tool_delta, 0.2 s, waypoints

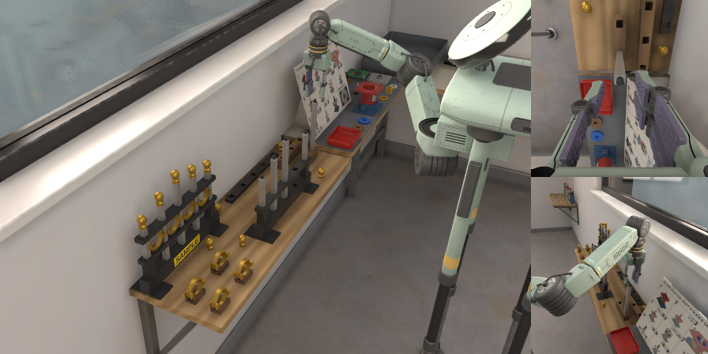R 178 825 1825, 0 100 0, -89 0 46, 36. Base. Camera 1096, 0 55 84, 100 0 0

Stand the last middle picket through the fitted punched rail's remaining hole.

R500500506500500500500
